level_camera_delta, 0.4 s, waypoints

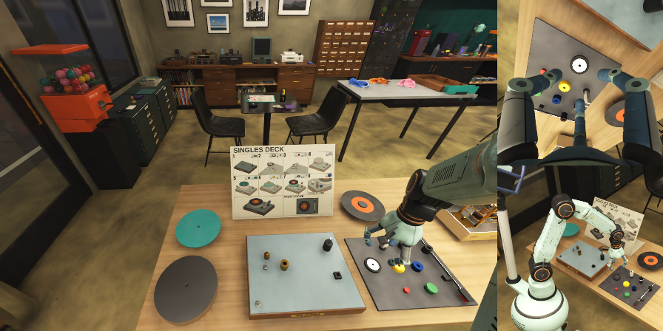R 411 565 320, 0 100 0, 0 0 100, 62, tips 0 -39 147, 34 19 147, -34 20 147. Base. Camera 681, 0 61 79, 100 0 0

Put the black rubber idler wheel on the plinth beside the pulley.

R503587500499500500499t500500500i500500500m501500500 B500500500
